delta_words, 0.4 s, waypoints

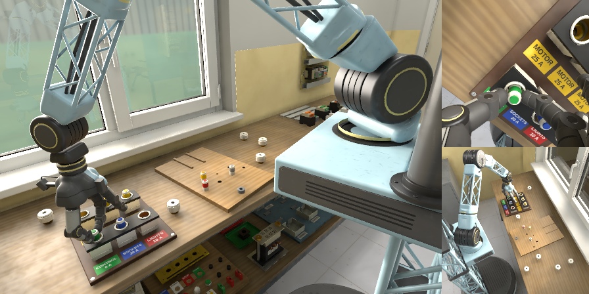R -353 463 536, 0 100 0, 15 0 99, 16, tips 0 -22 175, 30 94 176, 0 17 178, -30 102 174. Camera 544, -2 41 91, 100 5 0

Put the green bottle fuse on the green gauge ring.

R right 0 ccw 1 open 2t500499500i500500500m500501500r500501500
